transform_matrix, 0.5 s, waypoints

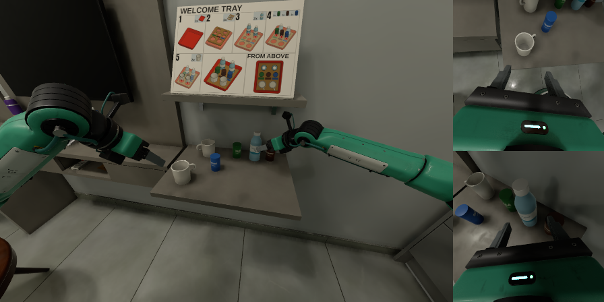R 735 -180 843, 67 44 -61, 55 -84 0, 79. L 502 221 936, 52 -25 -82, -42 -91 0, 74. Base. Head 0 32. Camera 144 0 1184, 85 0 -53, 0 -100 0
right matrix: 0.504 0.550 0.666 0.735 0.336 -0.835 0.436 -0.180 0.796 0.004 -0.606 0.843; gripper: 0.079
left matrix: 0.739 -0.424 0.524 0.502 -0.345 -0.906 -0.246 0.221 0.579 0.001 -0.815 0.936; gripper: 0.074
base: 0.000 0.000 0.000
head: -0.001 0.551

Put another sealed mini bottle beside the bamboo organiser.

right matrix: 0.504 0.550 0.666 0.745 0.335 -0.835 0.436 -0.172 0.796 0.004 -0.606 0.841
left matrix: 0.739 -0.424 0.524 0.506 -0.345 -0.906 -0.246 0.207 0.579 0.001 -0.816 0.932
base: 0.000 0.000 -0.001
